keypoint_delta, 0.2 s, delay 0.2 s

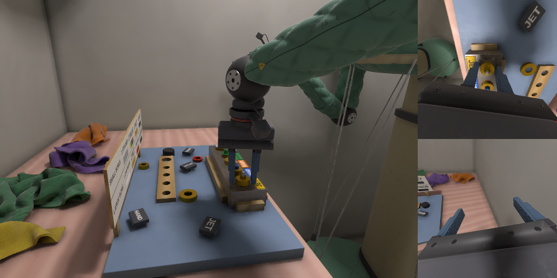R 115 23 1061, -91 37 18, 5 -34 94, 110. L 77 239 467, 0 100 0, -100 0 8, 36. Camera 322, 0 31 95, 100 -1 0

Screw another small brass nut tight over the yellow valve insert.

R500500500 L501500499516500480482501522
